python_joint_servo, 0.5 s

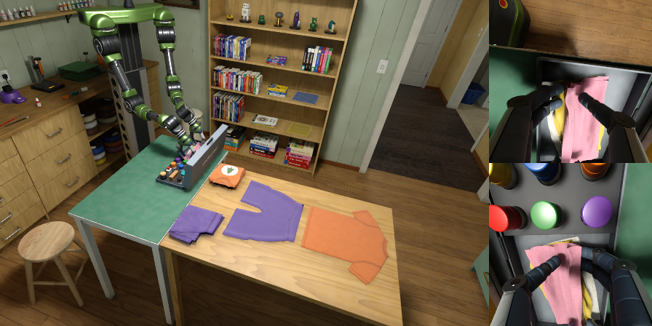R joints -2 22 73 17 -51 156, 692 -171 842, 10 3 -99, -93 -35 -11, 27, tips 0 -23 146, 12 21 147, -12 21 147. L joints -31 23 70 -38 -66 -121, 624 -15 839, 10 3 -99, 93 36 10, 22, tips 0 20 146, 12 -19 147, -12 -19 147. Torso joints 658. Base. Camera 1859 -1161 1895, -48 66 -58, 78 62 6
right.servo_j([-0.035, 0.387, 1.266, 0.299, -0.895, 2.716])
right.gripper.move(0.027)
right.move_thumb(0.000, -0.023, 0.146)
right.move_index(0.012, 0.021, 0.147)
right.move_middle(-0.012, 0.021, 0.147)
left.servo_j([-0.534, 0.406, 1.229, -0.662, -1.154, -2.116])
left.gripper.move(0.022)
left.move_thumb(0.000, 0.020, 0.146)
left.move_index(0.012, -0.019, 0.147)
left.move_middle(-0.012, -0.019, 0.147)
torso.move(0.658)
base.move(0.000, 0.000, 0.000)

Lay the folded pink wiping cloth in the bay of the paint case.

right.servo_j([-0.032, 0.377, 1.284, 0.299, -0.904, 2.715])
right.gripper.move(0.028)
right.move_index(0.012, 0.022, 0.147)
right.move_middle(-0.012, 0.022, 0.147)
left.servo_j([-0.535, 0.404, 1.234, -0.662, -1.157, -2.117])
